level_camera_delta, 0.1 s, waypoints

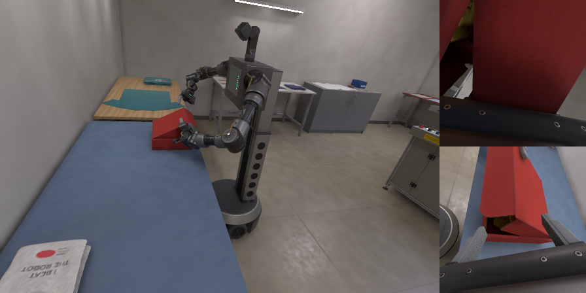R -195 531 1579, -13 58 -80, -74 -59 -32, 98. L -170 568 1348, -28 -7 96, -40 -90 -18, 59. Base. Camera 714, 6 46 88, 99 -12 0

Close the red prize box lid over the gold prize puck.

R511497484514510494500 L499500500500500499493 B500500500
